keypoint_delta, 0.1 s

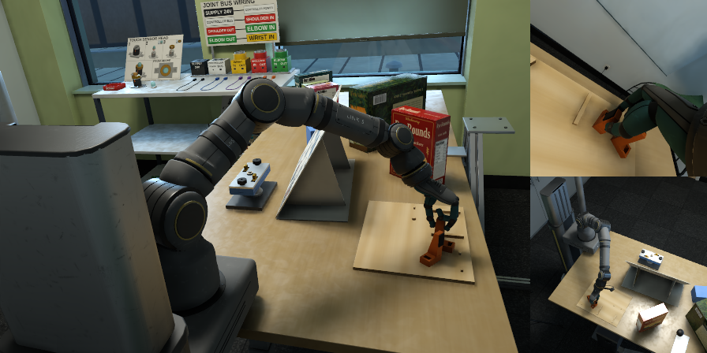R 340 521 813, 0 100 1, 82 0 -57, 8, tips 13 24 105, 13 54 106, 5 37 62. Base. Camera 586, -4 41 91, 100 9 0

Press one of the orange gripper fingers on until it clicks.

R500500500507499495493499505t500503500i501496500m501500500 B500500500
